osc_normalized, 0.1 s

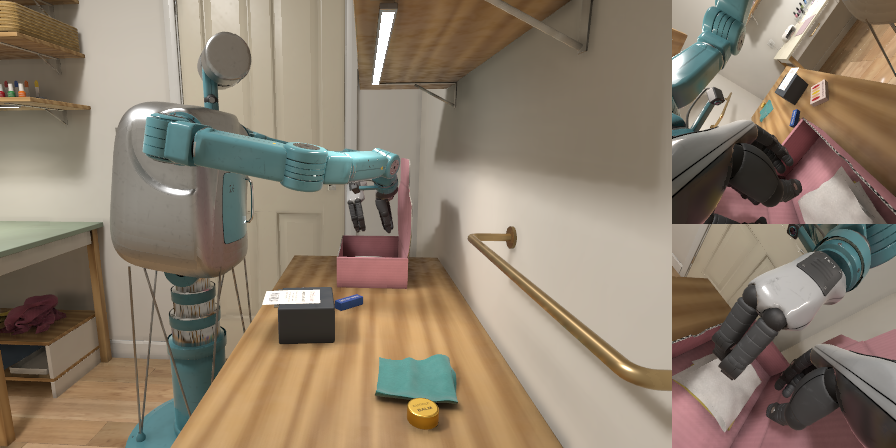R 573 72 147, 19 4 -98, -2 100 4, 20, tips 15 29 125, 21 64 125, 4 64 126. L 489 72 147, 19 -3 -98, -1 100 -3, 20, tips 15 -29 124, 21 -64 125, 4 -65 125. Base. Camera 507 -1103 378, -7 98 -19, 100 7 0

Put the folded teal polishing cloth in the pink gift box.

[0.000, 0.000, 0.000, 0.000, 0.000, 0.000, 0.58, 0.000, 0.000, 0.000, 0.000, 0.000, 0.000, 0.000, 0.000, 0.000, 0.000, 0.000, 0.000, 0.000, 0.000, 0.000, 0.57, 0.000, 0.000, 0.000, 0.000, 0.000, 0.000, 0.000, 0.000, 0.000, 0.000, -0.007, 0.000]
